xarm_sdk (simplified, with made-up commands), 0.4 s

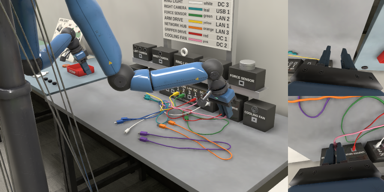R 515 -505 92, 43 -1 -90, 0 100 -1, 11. L 390 329 116, 34 -8 -94, 23 97 0, 34. Base. Camera -462 -1209 654, 58 72 -38, 76 -64 -5
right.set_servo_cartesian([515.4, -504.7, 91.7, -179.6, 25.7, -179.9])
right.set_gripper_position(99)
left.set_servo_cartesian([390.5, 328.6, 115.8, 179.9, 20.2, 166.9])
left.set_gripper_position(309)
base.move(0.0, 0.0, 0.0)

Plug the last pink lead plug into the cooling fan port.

right.set_servo_cartesian([571.7, -551.3, 62.0, -179.2, 25.5, -179.7])
right.set_gripper_position(2)
left.set_servo_cartesian([390.7, 327.8, 116.0, 179.8, 20.1, 166.8])
base.move(0.0, -0.2, 0.0)
